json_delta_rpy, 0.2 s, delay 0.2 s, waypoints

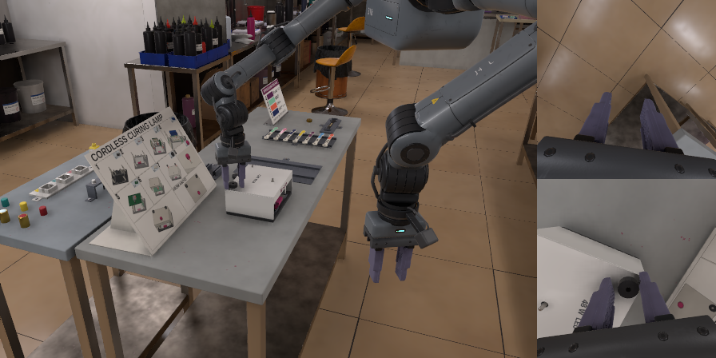R 458 -57 102, 1 0 -100, 99 14 1, 35. L 198 478 166, 0 0 -100, 100 0 0, 40. Base. Camera 503 1125 693, -11 -89 -44, -99 12 0

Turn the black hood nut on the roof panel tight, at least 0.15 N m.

{"right": {"position": {"x": 0.8, "y": -1.6, "z": 0.6}, "rotation": {"roll": 0.3, "pitch": 0.6, "yaw": 39.6}, "grip": 0.19}, "left": {"position": {"x": 0.4, "y": -0.1, "z": 0.2}, "rotation": {"roll": 0.0, "pitch": 0.0, "yaw": -0.1}}, "base": {"forward": 0.0, "left": -0.1, "turn_left": 0.0}}
